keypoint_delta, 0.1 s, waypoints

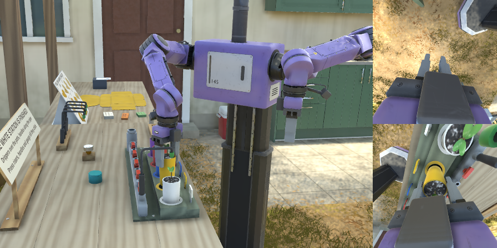R -51 494 1260, 0 100 0, -69 0 -72, 54. L 314 367 1156, 0 100 0, 28 0 96, 26. Base. Camera 626, 1 28 96, 100 -2 0

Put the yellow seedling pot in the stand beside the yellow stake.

R499509500498501496505501502 L500500501502500500501500500 B500500500
